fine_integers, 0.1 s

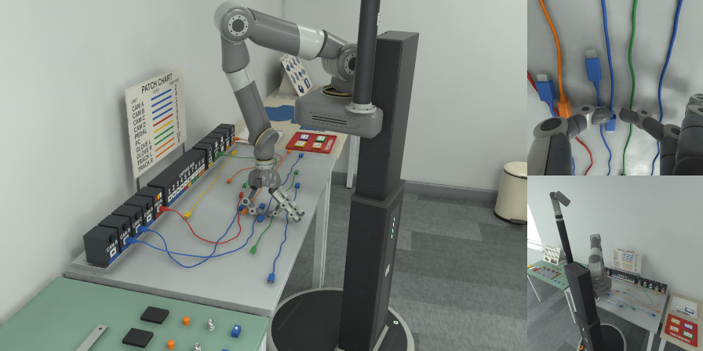R 238 191 10, -8 8 -99, -98 -21 6, 12, tips 0 -19 158, 30 122 160, 0 16 160, -30 123 158. Base. Camera -506 1521 820, 45 -80 -40, -87 -50 1
23813,19094,962,-24261,19684,1725,1212,0,-1916,15805,3034,12174,15965,0,1627,15975,-3034,12347,15812,0,0,0

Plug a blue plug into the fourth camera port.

24038,19121,451,-24265,19688,1732,1221,0,-1852,15738,3034,12581,15559,0,1657,15991,-3034,12420,15781,6,1,-2
